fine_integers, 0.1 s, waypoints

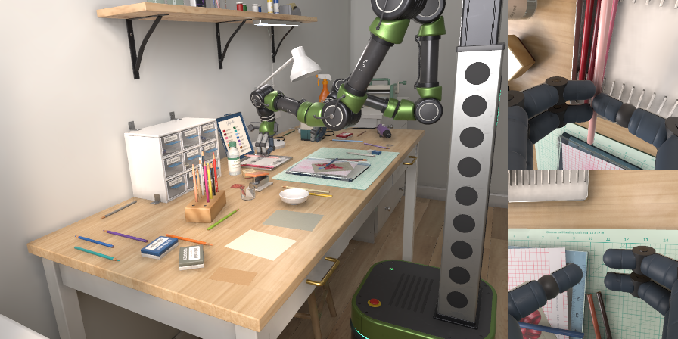R 461 -43 817, 38 18 -91, 12 -98 -15, 17, tips 0 -18 129, 12 17 130, -12 16 130. L 591 128 784, -3 37 -93, 4 -93 -37, 0, tips 0 8 129, 12 -7 130, -12 -7 130. Base. Camera -187 1455 1188, 51 -81 -28, -86 -51 -6
46101,-4309,81705,-29116,-1288,-5948,1722,0,-1782,12885,1151,1672,13006,-1152,1627,13039,59132,12768,78412,-27662,-701,302,0,0,823,12899,1151,-697,13020,-1152,-696,13006,0,0,0

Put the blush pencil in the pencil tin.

46072,-4265,81725,-29116,-1295,-5959,1729,0,-1804,12895,1151,1643,12956,-1151,1553,12973,60883,12276,77025,-27763,-272,197,0,0,-495,12047,1151,476,12160,-1151,451,12323,33,-77,2
